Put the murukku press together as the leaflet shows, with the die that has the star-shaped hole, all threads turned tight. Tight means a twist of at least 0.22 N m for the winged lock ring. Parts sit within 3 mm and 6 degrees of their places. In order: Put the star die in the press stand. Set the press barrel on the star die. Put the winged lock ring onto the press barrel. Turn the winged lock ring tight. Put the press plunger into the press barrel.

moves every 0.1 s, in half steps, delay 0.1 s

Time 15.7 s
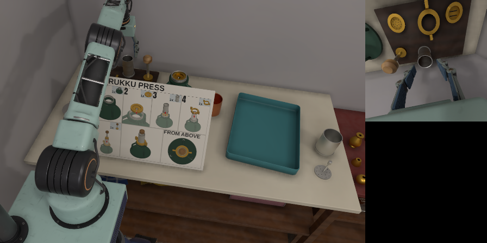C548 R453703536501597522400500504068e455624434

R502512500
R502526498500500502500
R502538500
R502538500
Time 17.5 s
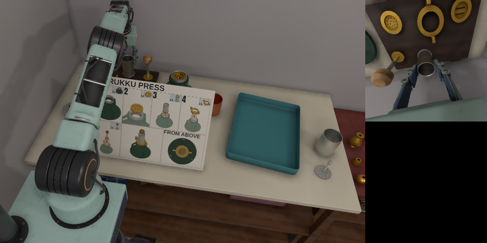C548 R453713536501597523400500503049e456626434

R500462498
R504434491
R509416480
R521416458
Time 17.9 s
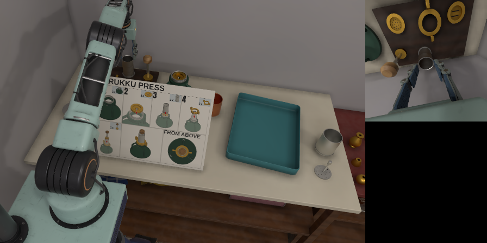C548 R454703535501597524400500503050e456621433

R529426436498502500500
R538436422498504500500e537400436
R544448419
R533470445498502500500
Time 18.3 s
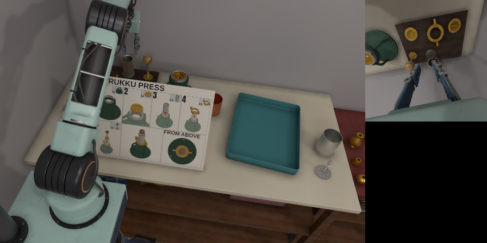C548 R461688521501597524400500505038e462600421

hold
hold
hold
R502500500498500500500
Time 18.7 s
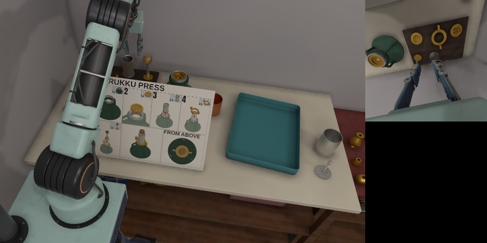C548 R463685516501597524400500506038e465593415

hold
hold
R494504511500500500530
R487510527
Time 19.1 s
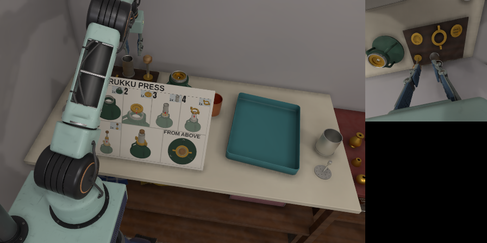C548 R463685516501597523400500506038e465593416

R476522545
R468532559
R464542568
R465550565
